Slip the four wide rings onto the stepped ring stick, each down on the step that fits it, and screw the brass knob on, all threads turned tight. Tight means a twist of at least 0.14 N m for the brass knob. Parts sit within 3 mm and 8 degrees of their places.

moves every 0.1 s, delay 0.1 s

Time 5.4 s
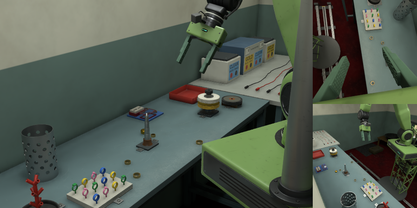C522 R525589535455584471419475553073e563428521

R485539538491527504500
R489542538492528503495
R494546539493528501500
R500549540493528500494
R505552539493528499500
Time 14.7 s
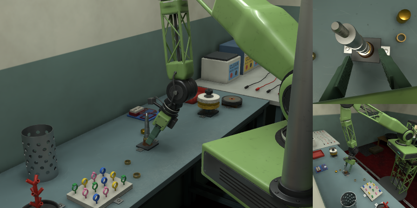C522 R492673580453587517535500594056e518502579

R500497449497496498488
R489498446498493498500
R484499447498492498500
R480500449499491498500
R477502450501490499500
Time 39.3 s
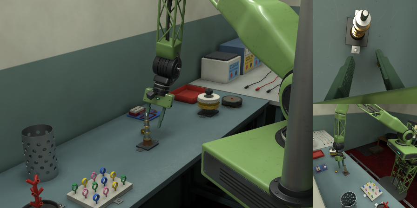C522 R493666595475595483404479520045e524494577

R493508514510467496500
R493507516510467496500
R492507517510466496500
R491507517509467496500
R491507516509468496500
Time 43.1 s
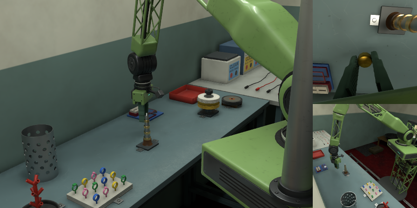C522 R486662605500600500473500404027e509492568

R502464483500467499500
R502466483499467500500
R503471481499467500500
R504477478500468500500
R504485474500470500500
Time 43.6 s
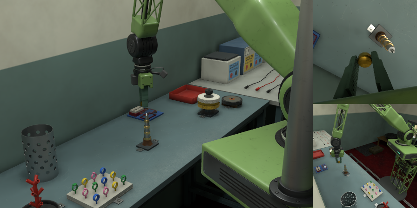C522 R487645597500600500528500404027e513475556

R505492472500472500500
R504498476500478500500
R503500483499485499500
R502501492499492499500
hold
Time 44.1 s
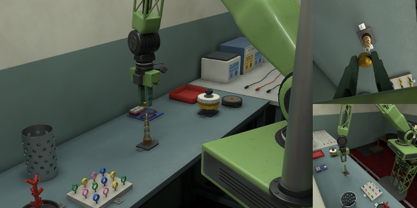C522 R489640583500600500572500430027e512468549

hold
R500500500
R500501500
R501507500
R501513501
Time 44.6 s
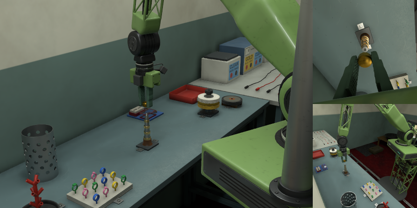C522 R489640582500600500573500432027e512468550

R501513501
R501510500
R501508499
R500508500
R500505500
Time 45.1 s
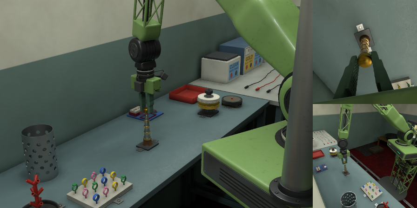C522 R490647582500600500573500432027e510473553

hold
hold
hold
R500502500
R500504500500503500500
R500503501500517500500
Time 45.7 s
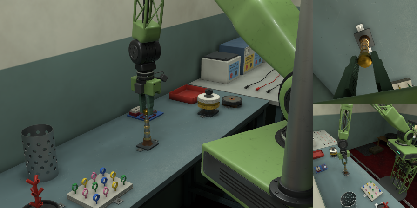C522 R490648582500600500573500432027e509474554

R500501500501531500500
R500500500501539500500
R500500500500540500500
R500500500500540501500
R500500500500540500500
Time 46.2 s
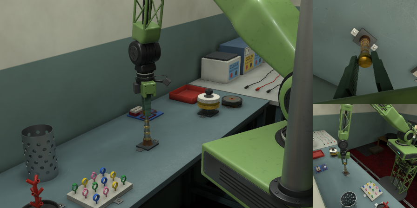C522 R490649582500600500520500402027e509475554

R500500500500540500500
R500500500500540500500
R500500500500540500500
R500500500500540500500
R500500500500540500500
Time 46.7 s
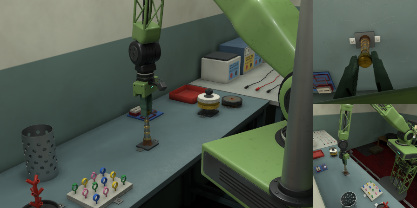C522 R490649582500600500448500415027e509475554

R500500500500540500500
R500500500500540500500
R500500500500540500500
R500500500500540500500
R500500500500540500500
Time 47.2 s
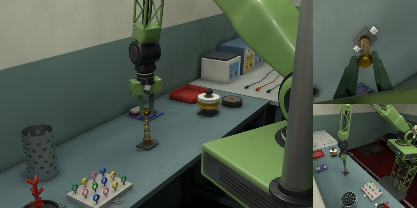C522 R490649582500600500404500473027e509475554

R500500500500540500500
R500500500500540500500
R500500500500540500500
R500500500500540500500
R500500500500540500500
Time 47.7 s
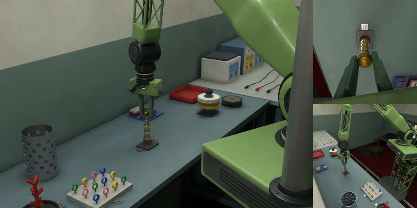C522 R490649582500600500408500540027e509475554

R500500500500540500500
R500500500500540500500
R500500500500540500500
R500500500500540500500
R500500500500540500500
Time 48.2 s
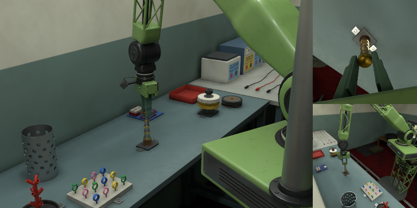C522 R490649582500600500467500594027e509475554

R500500500500540500500
R500500500500540500500
R500500500500540500500
R500500500500540500500
R500500500500540500500
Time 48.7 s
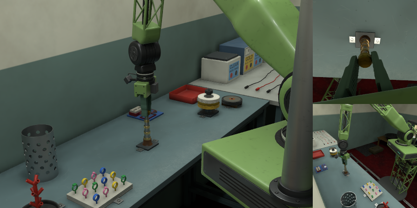C522 R490649582500600500541500591027e509475554

R500500500500531500500
R500500500500515500500
hold
hold
R500500500500498500510
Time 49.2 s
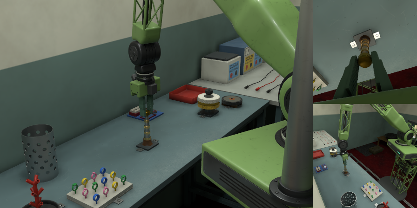C522 R490649582500600500570500571027e509475554

R500500500500494500509
R500500500500481500500
R500500500500467500500
R500500500500460500500
R500500500500459500500
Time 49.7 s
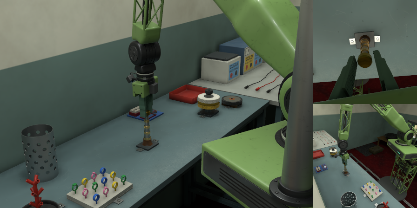C522 R490649582500600500541500591036e509475554

R500500500500459500500
R500500500500459500500
R500500500500459500500
R500500500500459500500
R500500500500459500500
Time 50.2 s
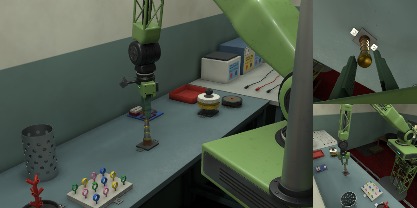C522 R490649582500600500466500594036e509475554

R500500500500460500500
R500500500500460500500
R500500500500459500500
R500500500500459500500
R500500500500459500500
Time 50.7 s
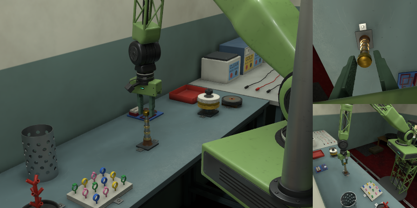C522 R490649582500600500410500544036e509475554

R500500500500459500500
R500500500500459500500
R500500500500459500500
R500500500500459500500
R500500500500460500500
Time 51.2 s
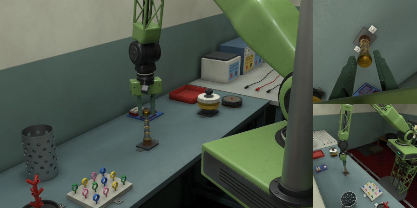C522 R490649582500600500405500469036e509475554

R500500500500460500500
R500500500500459500500
R501500500500459500500
R501500500500459500500
R500500500500459500500
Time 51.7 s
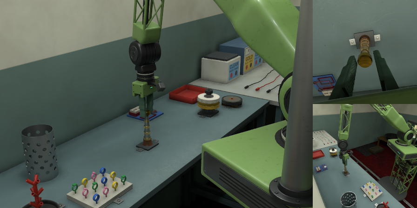C522 R490649582500600500453500412036e509475554

R499500500500459500500
R500500500501459500500
R500500500501460500500
R500500500500460500500
R500500500500459500500
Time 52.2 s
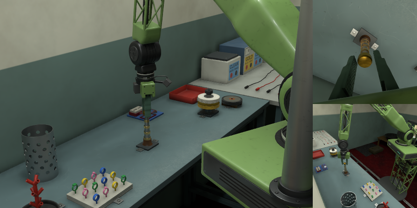C522 R490649582500600500520500402036e509475554

R500500500500459500500
R500500500500459500500
R500500500500459500500
R500500500500459500500
R500500500500459500500
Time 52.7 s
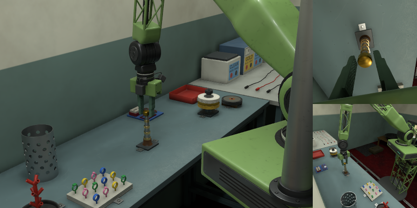C522 R490649582500600500587500451036e509475554

R500500500500460500500
R500500500500460500500
R500500500500459500500
R500500500500463500500
R500500500500476500500
